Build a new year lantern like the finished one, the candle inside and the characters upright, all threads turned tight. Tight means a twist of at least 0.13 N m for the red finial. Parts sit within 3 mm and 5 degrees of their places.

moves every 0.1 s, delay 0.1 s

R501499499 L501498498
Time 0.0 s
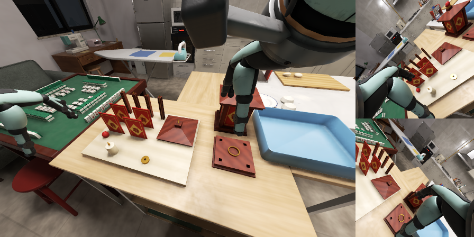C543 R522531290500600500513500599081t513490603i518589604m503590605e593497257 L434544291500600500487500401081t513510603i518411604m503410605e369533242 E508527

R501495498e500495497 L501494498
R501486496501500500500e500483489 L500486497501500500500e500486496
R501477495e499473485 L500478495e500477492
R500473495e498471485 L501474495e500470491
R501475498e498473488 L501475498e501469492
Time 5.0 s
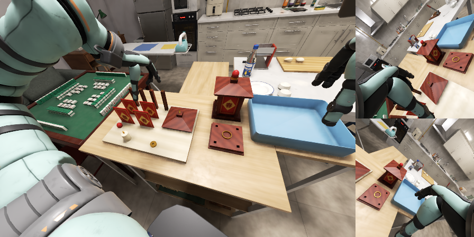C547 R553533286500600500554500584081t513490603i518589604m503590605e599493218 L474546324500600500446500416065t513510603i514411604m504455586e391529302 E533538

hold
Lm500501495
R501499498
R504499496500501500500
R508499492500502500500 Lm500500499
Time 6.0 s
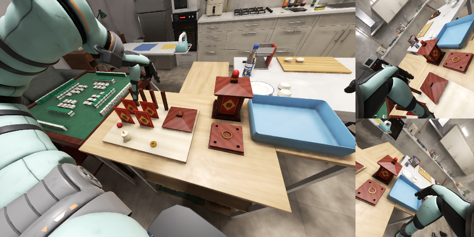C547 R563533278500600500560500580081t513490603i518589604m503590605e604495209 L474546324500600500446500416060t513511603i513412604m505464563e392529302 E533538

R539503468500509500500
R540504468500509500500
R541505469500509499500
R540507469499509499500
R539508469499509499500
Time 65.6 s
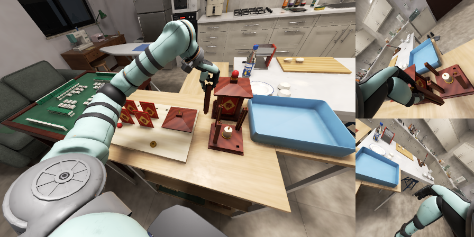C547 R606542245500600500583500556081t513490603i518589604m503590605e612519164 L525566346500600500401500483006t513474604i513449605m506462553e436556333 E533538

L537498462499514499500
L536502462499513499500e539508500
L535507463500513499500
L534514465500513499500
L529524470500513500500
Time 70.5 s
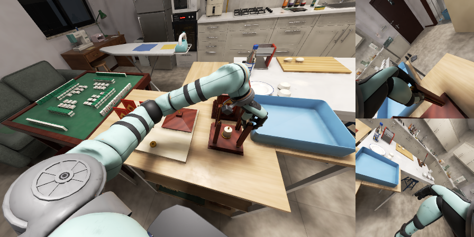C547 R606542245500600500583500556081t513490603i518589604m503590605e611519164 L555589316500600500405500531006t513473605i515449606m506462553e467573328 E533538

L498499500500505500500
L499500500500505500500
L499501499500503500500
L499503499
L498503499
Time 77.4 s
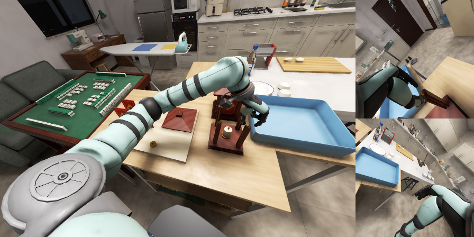C547 R606542245500600500583500556081t513490603i518589604m503590605e611519164 L555583316502600497406503534018t513482605i513440606m506462555e467571329 E533538

L499449500m499500505e509469504
L499449499
L499452499m500501504
L498455500
L498463500
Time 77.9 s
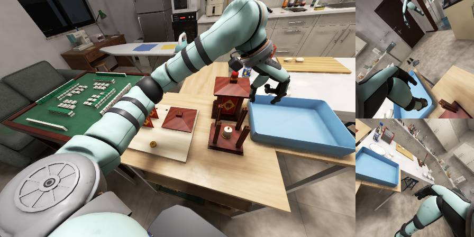C547 R606542245500600500583500556081t513490603i518589604m503590605e611519164 L555556316502600497406503534024t513486605i513435606m505463562e471553332 E533538

L498471499
L498481499
L499489500
L499494500
L498497499500500499500
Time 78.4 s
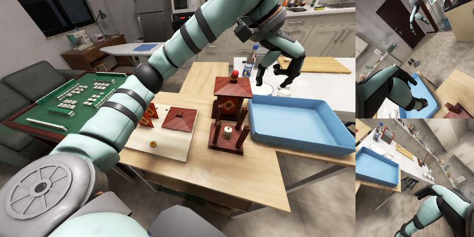C547 R606542245500600500583500556081t513490603i518589604m503590605e611519164 L555545317502600497406503534024t513486605i513435606m505464562e473542331 E533538

L498499500
hold
R498497499 L499498499
R498492498e500494501 L498492498e498490498
R498483498e499486499 L497483498e493475496
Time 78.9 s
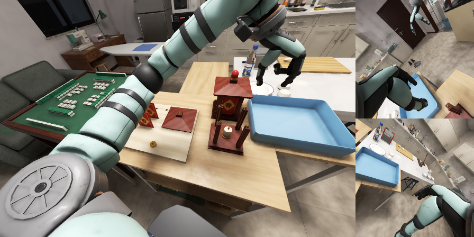C547 R606541245500600500583500556081t513490603i518589604m503590605e611519164 L555545316503600497406504534024t513486605i513435606m505464562e473542331 E533538

R497476498501500499500e499479500 L497475498501500500500e493467493
R497473498e500479502 L497472498e495467492
R498478499e501481503 L498478499e497474493
R499482501e501483503 L499484501e498480494
R500484502e501484503 L500485501e499482494
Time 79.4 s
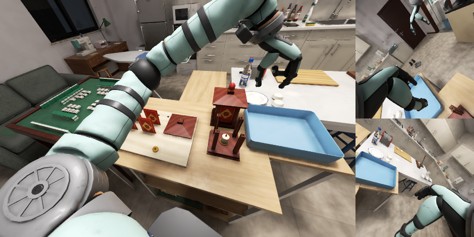C545 R609541249501600501583499555081t513490603i518589604m503590605e614521169 L559544321503600498406503534024t513486605i513435606m505464562e473538334 E533538

R500486502e502485503 L500486502e499483494
R500490501499500501500e502486501 L500490501e498485495
R499496500e502494502 L499497500499500500500e499493497
hold
hold
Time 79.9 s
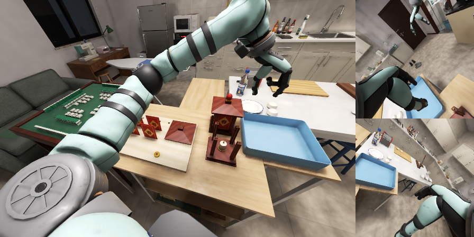C543 R612546253499600500584501555081t513490603i518589604m503590605e617523173 L562549325502600496406504534024t513486605i513435606m505464562e475538335 E533538

hold
hold
B500498503
B501491514
B503482531
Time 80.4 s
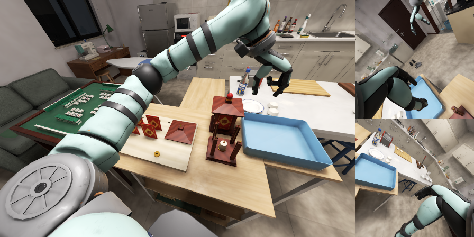C544 R612545253500600500583500555081t513490603i518589604m503590605e616523172 L562548325503600496406504534024t513486605i513435606m505464562e475538334 E533538

B505473547
B507466557
B507464561
B507466557
B506472547
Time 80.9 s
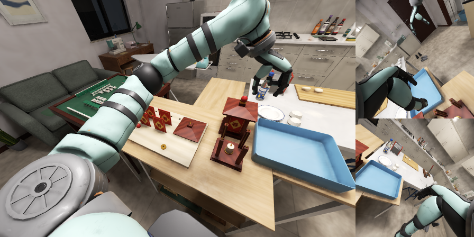C543 R612546253499600500584501555081t513490603i518589604m503590605e613523171 L562549325502600497406503534024t513486605i513435606m505464562e475538336 E533538

B503481533
B501492515
hold
hold
hold
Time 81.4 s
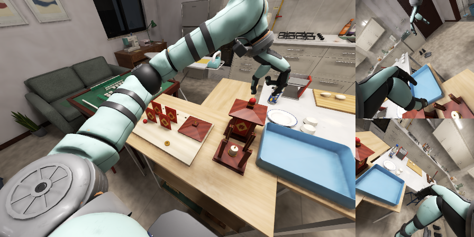C544 R611545253500600500583500555081t513490603i518589604m503590605e617523173 L561548325503600496406504534024t513486605i513435606m505464562e474538335 E533538

hold
hold
hold
hold
hold
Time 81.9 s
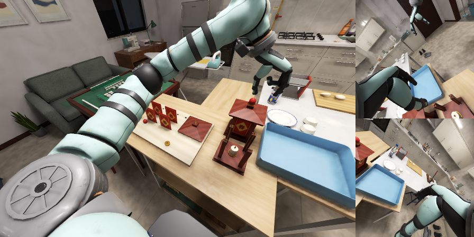C543 R612545253499600500584501555081t513490603i518589604m503590605e616523173 L562548325502600496406503534024t513486605i513435606m505464562e474538335 E533538

hold
Lt500502500i500497500m500500503
Lt500509501i501489501m499497517
Lt500517500i503483500m498479535
Lt500521499i503482499m498458539
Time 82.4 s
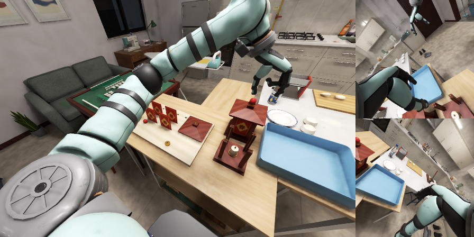C543 R612545253500600500584501555081t513490603i518589604m503590605e617523173 L562548325503600496406504534032t513491605i513428607m505464572e475538334 E533538

Lt500517498i503486498m499451527
Li503492498m500467509
Lm500481500
hold
Lm500495500
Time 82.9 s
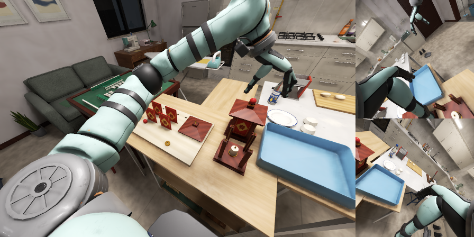C544 R612545253500600500583500555081t513490603i518589604m503590605e617523173 L562548325503600496406504534081t513510603i518414605m503414605e475538334 E533538

Li500497499
hold
Lt500493501i500501500m500502500
L492498503500497500500t500488501i500508500m500508500
L484498509500494500500t500484501i500512501m500512500
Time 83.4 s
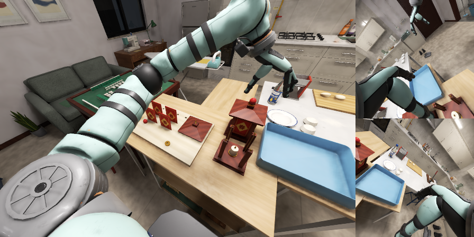C544 R612545253500600500584501555081t513490603i518589604m503590605e616523173 L561548325503600496406504534081t513507604i518414605m503411605e474538334 E533538

L475503515500491499500t500487500m500512500
L468511520500487499500t500488500i500509499m500512500
L463517523500485500500t500487500i500510500m500512500
L460521525500484500500t500491500i500510500m500512500
L460522525500484500500t500494500i500511500m500512500
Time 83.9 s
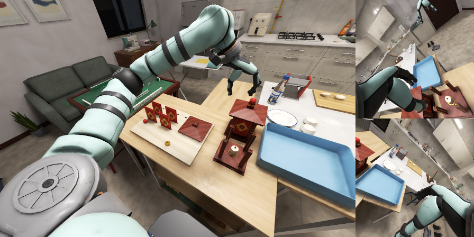C544 R612545253500600500583501555081t513490603i518589604m503590605e617523173 L546554336504600498401505512045t513487605i518430606m503430605e458541338 E533538

R499499499 L461523524500483500500t500496500i500505500m500505500
L462524524501483500500t500501500m500502500
L461524524501484501500t500496499i500503499m500501499
L461524524500484501500t499500500i500502500m500502500
L462525524500483500500t500497500i500503500
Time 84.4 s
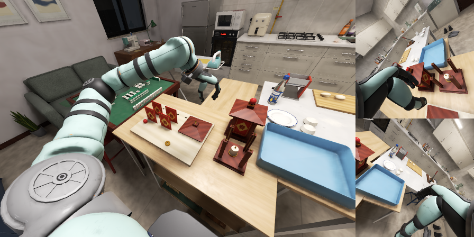C544 R612545253500600500583501555081t513490603i518589604m503590605e617523173 L525568350505600500402505479032t513482604i518439605m503438605e433547336 E533538

L462525524500483500500t500493499i500506499m500503500
L462524524501483500500t500500501i501500500m500501500
L462524524501483500500t500501500i500499500
L462525524500484501500
L462525524500484501500t500502500
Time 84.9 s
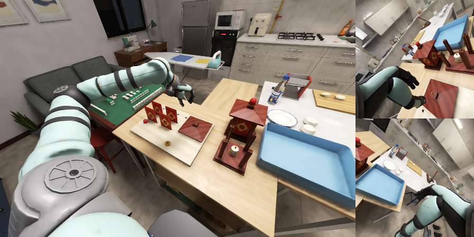C544 R612545253500600500583501555081t513490603i518589604m503590605e617523173 L504583364505600502414506449028t513481605i518441605m503440605e414549328 E533538

L463525523501483500500i500499500
L463526523501483500500
L463526523501483500500
L465527523501483501500
L468527521501484501500
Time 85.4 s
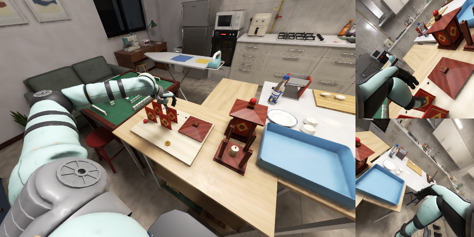C544 R612545253500600500584500555081t513490603i518589604m503590605e617523173 L483598378505600504435506424030t513482605i518439605m503440605e404548321 E533538

L473524516501487500500
L480521511501490500500
L489516506501493501500
L497510502
L500504499500499500500
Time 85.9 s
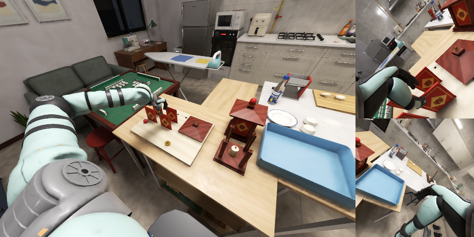C544 R612545253500600500584500555081t513490603i518589604m503590605e617523173 L473611385503600506451506413030t513482605i518439605m503440605e402551319 E533538

hold
hold
L500498499
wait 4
L501498498
hold
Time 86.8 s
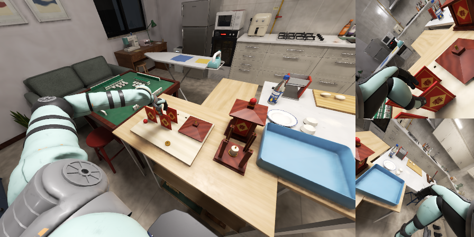C544 R612545253500600500584500555081t513490603i518589604m503590605e617523173 L473612385503600505451506413030t513482605i518439605m503440605e402552319 E533538

hold
hold
L501506499500501500500t500495500i500505500m500505500
L502513499
L501517499t500495500i500505500m500505500
L500518499t500495500i500505500m500505500
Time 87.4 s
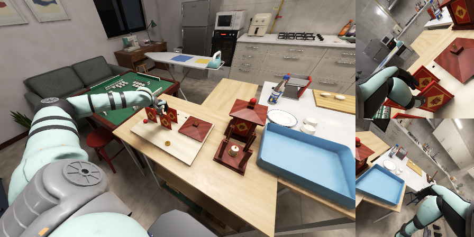C543 R612545253500600500584500555081t513490603i518589604m503590605e617523173 L474615385503600505451506413024t513479605i518443605m503443605e402554320 E533538

L500515499t500496500i500505500m500505500
L500510499t500496500i500505500m500505500
Lt500495500i500505500m500505500
Lt500495500i500505500m500505500
Lt500495500i500505500m500505500
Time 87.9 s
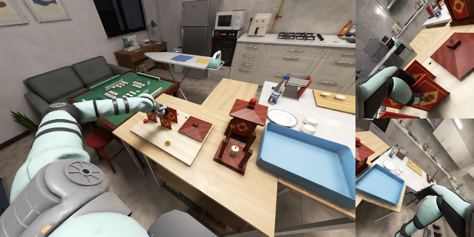C544 R612545253500600500584500555081t513490603i518589604m503590605e617523173 L474622385503600505451506413011t513473605i518449605m503450605e403559320 E533538

Lt500495500i500506500m500505500
Lt500495500i500506500m500505500
L500499499t500498499i500502499m500501499
Lt500494497i500503498m500502498
Lt501490496i499505497m500503498
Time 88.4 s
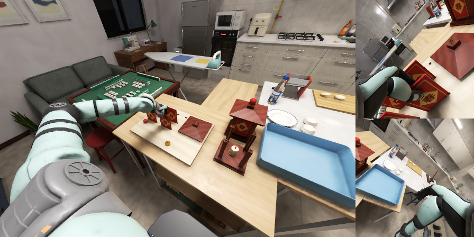C544 R612545253500600500584500555081t513490603i518589604m503590605e617523173 L474622385503600505451506413002t513469605i518455606m503455606e403559320 E533538

Lt501488495i499504497m500503498
Lt502486496i499505498m500504499
L499494499t501488497
L499486499t501490498i500505498
L502476497t501491497
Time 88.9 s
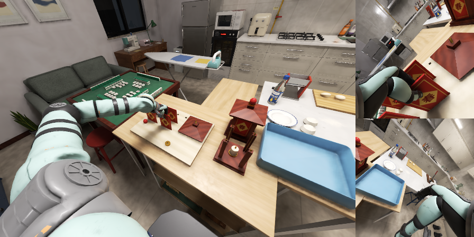C544 R612545253500600500584501555081t513490603i518589604m503590605e617523173 L474622385503600505451506413000t513467604i517456606m503454606e403559320 E533538

L506466494t501492497
L514460489
L523461482
L531465476i500505498
L535469473m501503499
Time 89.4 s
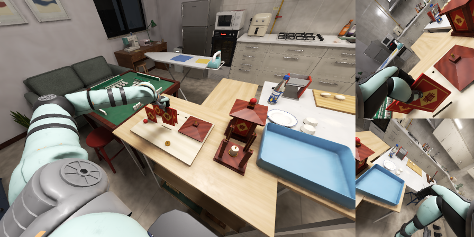C544 R612545253500600500584500555081t513490603i518589604m503590605e617523173 L480605381503600506451506413000t513468604i517456606m503455606e403551321 E533538

L538473472
L539476471
L539478470t501493498m500503498
L540481469
L540482469
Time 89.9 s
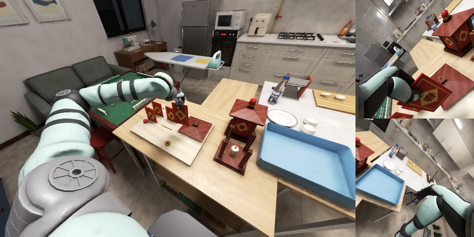C544 R612545253500600500584500555081t513490603i518589604m503590605e617523173 L501591365503600506451506413000t513468604i518455606m504455606e414552328 E533538

L540482469
L540482469
L540483469
L541483469
L541484469
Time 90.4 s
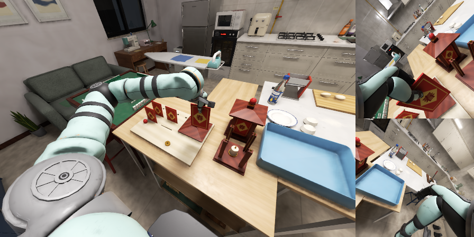C544 R612545253500600500584500555081t513490603i518589604m503590605e617523173 L523582348503600506451506413000t513468605i518456606m503455605e437551337 E533538

L540485469
L540486469
L540488469
L539491469
L534498473500500499500e542497490
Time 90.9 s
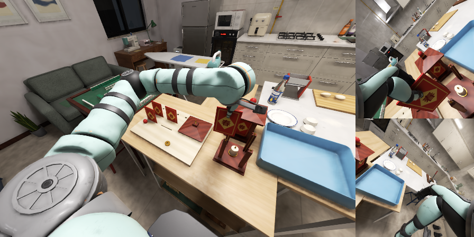C544 R612545253500600500584500555081t513490603i518589604m503590605e617523173 L546575331502600506451506413000t513468605i518456606m503455605e465543337 E533538

L525506480e532506491
L514511488
L504510495
L499507499
hold
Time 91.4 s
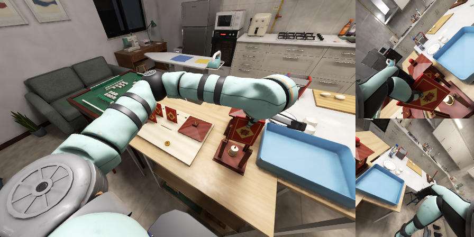C543 R612545253500600500584501555081t513490603i518589604m503590605e616523173 L558578322503600506451506413000t513468605i518456606m503455605e479544334 E533538

L498499499
hold
hold
hold
hold
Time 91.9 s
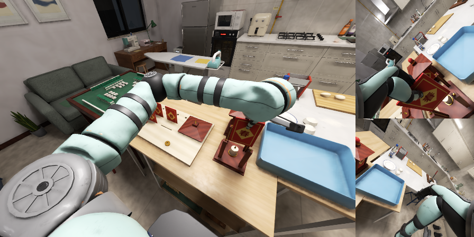C543 R612545253500600500584501555081t513490603i518589604m503590605e616523173 L559579322503600506451506413000t513468605i518456606m503455605e479544334 E533538

hold
hold
L497498500
hold
hold
